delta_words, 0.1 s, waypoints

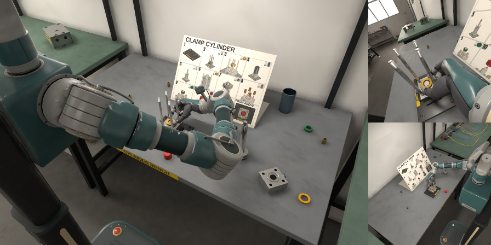R -85 706 799, -75 59 -30, -36 1 93, 18, tips 15 23 125, 15 67 125, 7 44 72, -10 41 64, -21 39 59. Base. Camera 771, -4 67 74, 100 6 0

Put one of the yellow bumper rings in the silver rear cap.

R right 2 up 22 away 2 tipaway 0 open 4t500501500i499509501m499500504r500500503l501500500 B500500501
